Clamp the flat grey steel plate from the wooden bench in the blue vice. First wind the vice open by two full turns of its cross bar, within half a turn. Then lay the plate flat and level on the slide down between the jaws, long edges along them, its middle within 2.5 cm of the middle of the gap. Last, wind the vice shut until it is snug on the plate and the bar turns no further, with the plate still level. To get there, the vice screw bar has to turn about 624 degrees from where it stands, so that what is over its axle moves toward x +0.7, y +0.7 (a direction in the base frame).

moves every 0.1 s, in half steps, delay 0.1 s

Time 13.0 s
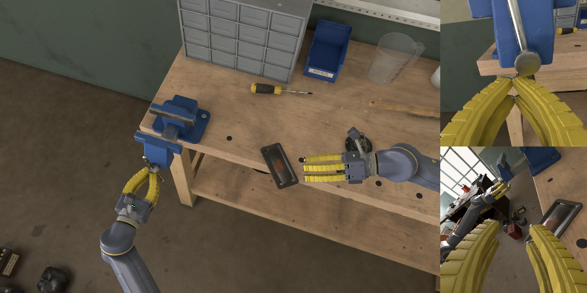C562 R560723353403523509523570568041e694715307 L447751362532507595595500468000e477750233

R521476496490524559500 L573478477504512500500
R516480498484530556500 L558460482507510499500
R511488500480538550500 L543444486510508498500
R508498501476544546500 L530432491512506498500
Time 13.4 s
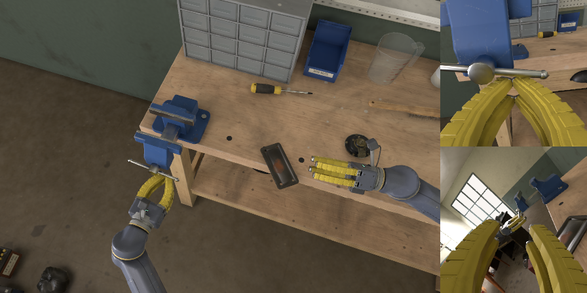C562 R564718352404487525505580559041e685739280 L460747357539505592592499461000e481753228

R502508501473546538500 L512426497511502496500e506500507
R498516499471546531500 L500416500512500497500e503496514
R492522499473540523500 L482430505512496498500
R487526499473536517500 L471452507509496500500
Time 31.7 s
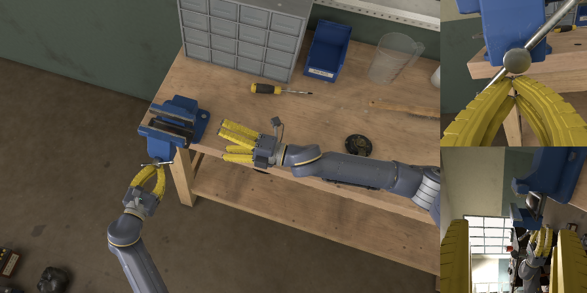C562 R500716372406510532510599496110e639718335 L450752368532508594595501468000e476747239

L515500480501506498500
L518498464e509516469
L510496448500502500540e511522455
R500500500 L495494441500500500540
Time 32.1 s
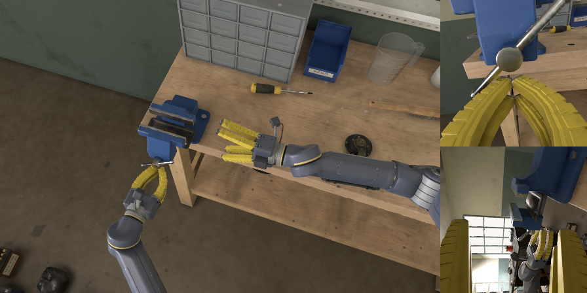C562 R500716372406510532510599497110e639718335 L452752363534508594594500466000e477750233

L481488433501500498540
R498500499 L472476425501500498540
L471466422500500500540
L474460430500502500540
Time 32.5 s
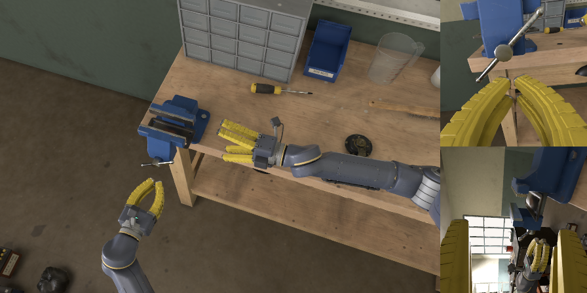C562 R500716372406510532510599496110e639718335 L448749349534508594594500466017e474753220

L480460441500502500540
L486466461502502501540
L491476476502500501540e496500485
L496490489501500498540
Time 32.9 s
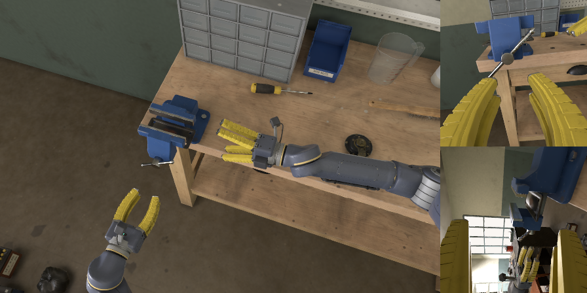C562 R500716372406510532510599497110e639718335 L445741338534508594594501465054e471753212

L499498497501500498540
L500500500500500500536
hold
hold
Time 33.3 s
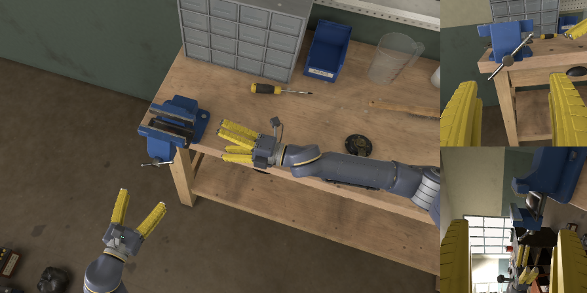C562 R499716372406510532510599496110e639718335 L444740337534508594594500466108e471753212

hold
hold
hold
hold
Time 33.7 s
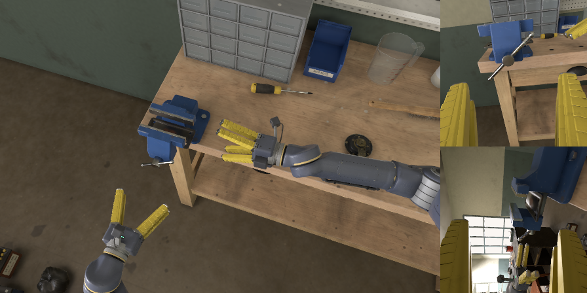C562 R500716372406510532510599496110e639718335 L444740337534508594594500466110e471753212

hold
hold
hold
hold
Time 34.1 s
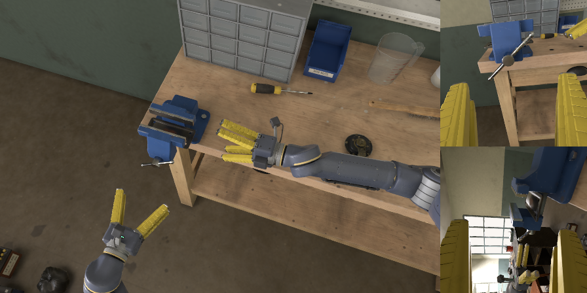C562 R500716372406510532510599496110e639718335 L444740337534508594594500466110e471753212

done
